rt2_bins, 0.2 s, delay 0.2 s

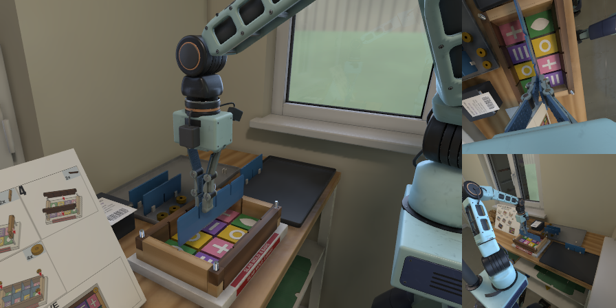R 451 191 923, -1 0 -100, -100 3 1, 3. Base. Camera 128 668 1237, 45 -82 -35, -87 -49 2

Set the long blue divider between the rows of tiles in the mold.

0 128 128 124 128 128 128 255 128 128 128
